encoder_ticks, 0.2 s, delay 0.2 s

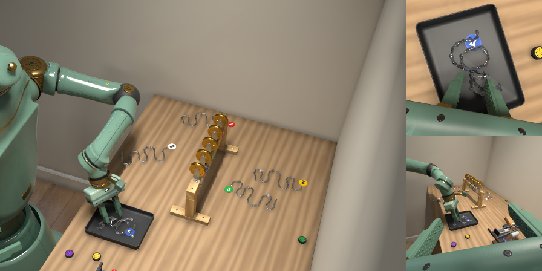R joints 1 42 66 131 -82 101 -81, 338 -348 298, 55 82 -13, 79 -48 38, 110. L joints 91 18 -91 113 -151 95 34, 468 -29 30, 31 -23 -92, -58 -82 1, 35. Torso joints 220. Base. Camera 905 -944 1351, -13 71 -69, 97 24 6
2054,2526,2797,3538,1115,3192,1121,110,3078,2247,1014,3331,328,3123,2429,35,220,0,0,2048

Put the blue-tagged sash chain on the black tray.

2054,2526,2797,3538,1115,3192,1121,110,3109,2251,1032,3351,354,3150,2425,39,220,0,0,2048
